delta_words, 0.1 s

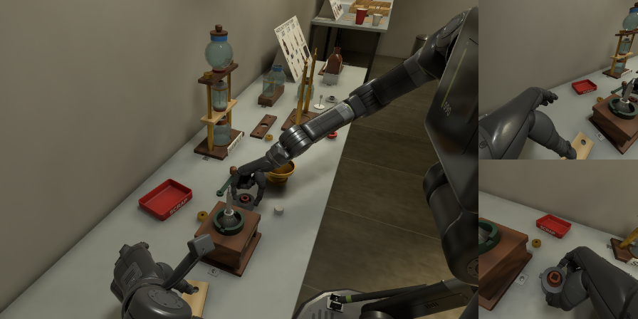R 32 620 670, -16 91 -39, -93 0 38, 33, tips 15 12 124, 16 77 125, 6 44 65, -10 41 57, -21 41 52. L -123 487 339, 20 83 53, 80 17 -57, 96, tips 15 12 123, 21 -106 124, 4 -106 125, -13 -107 122, -28 -104 102. Base. Camera 650, 1 58 81, 100 -2 0

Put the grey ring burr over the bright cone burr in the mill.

R right 1 up 2 close 15t502523496i502477495m500500498r500500499l500501499 B500500500
